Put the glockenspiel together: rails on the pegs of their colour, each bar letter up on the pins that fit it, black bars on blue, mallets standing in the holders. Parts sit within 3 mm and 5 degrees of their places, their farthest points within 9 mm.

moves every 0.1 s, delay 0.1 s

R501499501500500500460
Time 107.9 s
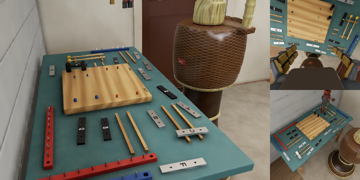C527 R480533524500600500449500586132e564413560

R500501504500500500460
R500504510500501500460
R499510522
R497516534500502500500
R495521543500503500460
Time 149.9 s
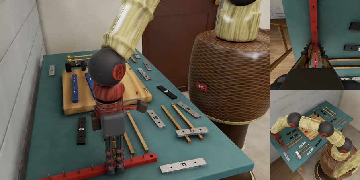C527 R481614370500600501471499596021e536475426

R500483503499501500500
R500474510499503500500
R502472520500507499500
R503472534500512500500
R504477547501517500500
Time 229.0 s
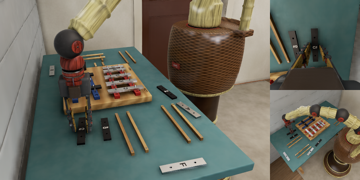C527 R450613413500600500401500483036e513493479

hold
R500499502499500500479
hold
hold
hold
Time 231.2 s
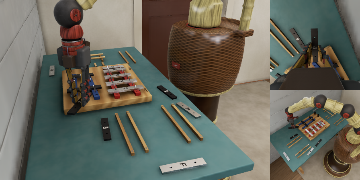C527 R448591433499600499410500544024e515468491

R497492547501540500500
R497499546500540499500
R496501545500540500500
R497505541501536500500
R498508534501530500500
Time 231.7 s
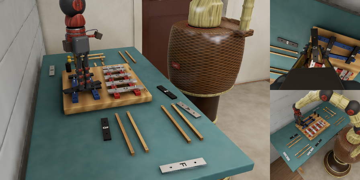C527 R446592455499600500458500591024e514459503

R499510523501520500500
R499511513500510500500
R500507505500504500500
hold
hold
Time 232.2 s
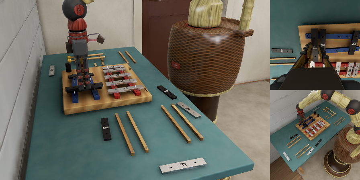C527 R446596460500600500472500596024e512460505

hold
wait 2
R500500501
R500502501
R501504501
R501504501
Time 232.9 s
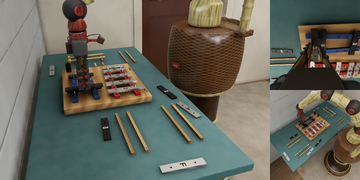C527 R446597460500600500472500596024e512460505

R501504501
R500503501
R500504501
R500503501
R501504501
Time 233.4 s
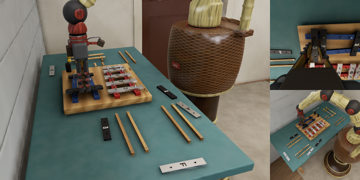C527 R446599460500600500472500596024e511462504

R501504501
R501504501500500500510
R500502501500500500505
hold
hold
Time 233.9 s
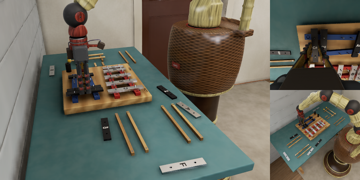C527 R445601460500600500472500596029e511463504

R501499501
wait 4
R501493501500500500507
R502485500500499500500
R505478495500494500500
R511477489500488500500
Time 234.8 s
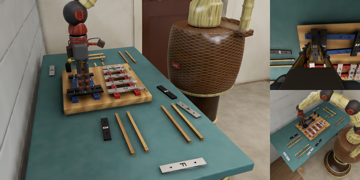C527 R446597459500600500471500596029e512460504

R521482478500478500500
R531489468500468500500
R537495461500461500500
R539497460500459500500
R539500460500459499500
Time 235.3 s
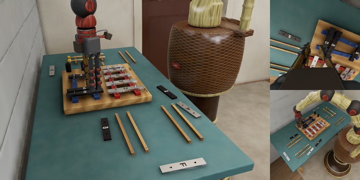C527 R462591442499600500423499563036e522456497

R539501460499459499500
R538503460499458499500
R538504460499458500500
R538505460499459500500
R539505460499459500500
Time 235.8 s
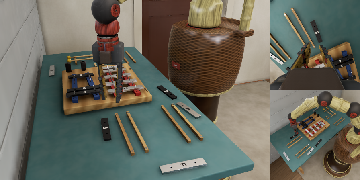C527 R480593423499600500400499501036e532458485

R539505460500459499500
R539507460500459499500
R538507460499459499500
R538507461499459500500
R537508460499459500500
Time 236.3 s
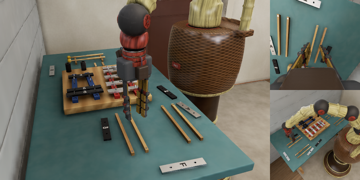C527 R500596401500600501426500433036e542465473

R538509460499459500500
R538510461499459499500
R538510461499459499500
R536511464499461500500
R532509466499465500500
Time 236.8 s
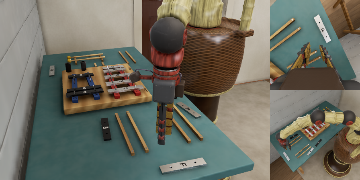C527 R519602380500600501490501401036e552478461

R523506476499475500500
R514504485499484499500
R507502494499492499500
hold
hold
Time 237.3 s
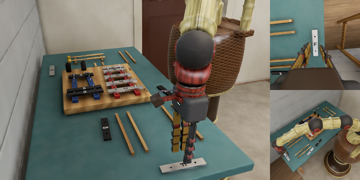C527 R528605370500600501524500403036e556484457

hold
hold
R501504502
R501509502
R501516502
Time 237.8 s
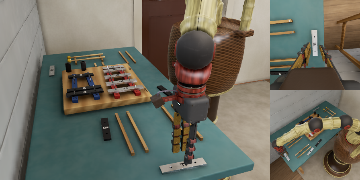C527 R528606370500600500524500403036e555485457

R501517501
R501515502
R501510502
hold
R500500501
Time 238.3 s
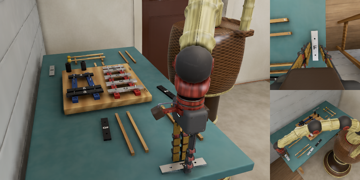C527 R529614371500600500524500403036e555490456

R500499501500500500479
hold
hold
hold
hold
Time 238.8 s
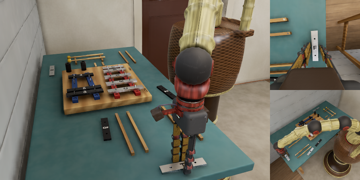C527 R529614370500600500524500403034e555490455

hold
hold
hold
hold
hold
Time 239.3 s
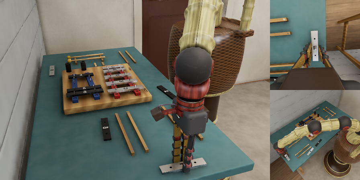C527 R529614371500600500524500403024e555490455

R500491501
R500483503499501501500
R497474508499505500500
R495472516500511500500
R489475529501520500500
R484480542501529500500
